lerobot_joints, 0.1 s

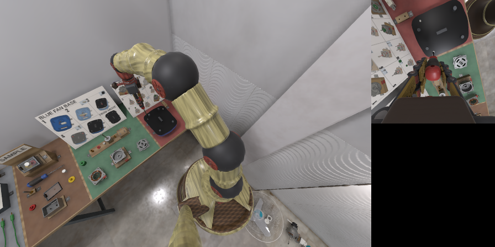R joints -26 21 21 74 0 63 114, 625 286 1075, 0 0 -100, -100 -3 0, 30. Torso joints 230. Camera 41 174 1704, 47 -16 -87, -32 -95 0
{"j1.pos": -25.5, "j2.pos": 21.5, "j3.pos": 21.4, "j4.pos": 73.7, "j5.pos": 0.2, "j6.pos": 63.1, "j7.pos": 113.7, "grip.pos": 23, "t1.pos": 230.2}

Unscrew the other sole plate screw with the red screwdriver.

{"j1.pos": -26.0, "j2.pos": 21.8, "j3.pos": 21.2, "j4.pos": 73.4, "j5.pos": 0.1, "j6.pos": 63.3, "j7.pos": 142.7, "grip.pos": 1, "t1.pos": 230.2}
